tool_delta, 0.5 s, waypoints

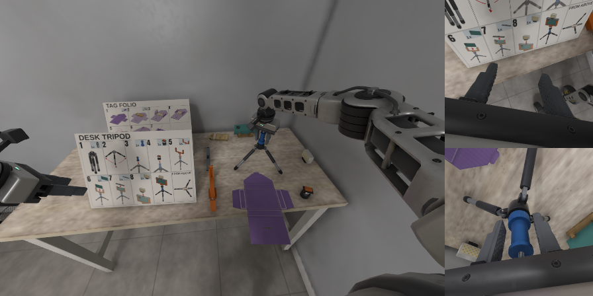R 184 425 543, 9 99 13, -80 0 60, 40. L -391 327 223, 21 86 46, 91 0 -42, 60. Base. Head -14 41. Camera 1339, 0 66 75, 100 0 0

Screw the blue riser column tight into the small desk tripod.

R499500500500518500500 L500500500 B500500500
